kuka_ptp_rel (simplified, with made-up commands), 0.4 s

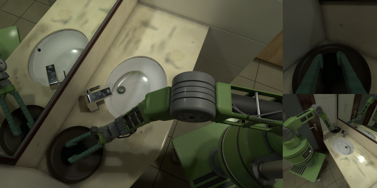R joints -61 73 84 143 39 15, 366 790 856, 4 85 -53, 100 -4 0, 48. Torso joints 100. Camera 142 559 1824, 36 -17 -92, -37 -93 3

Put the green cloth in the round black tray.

PTP_REL {A1 2.70, A2 -10.53, A3 15.19, A4 -0.35, A5 3.61, A6 -3.05}
GRIP(104.2)
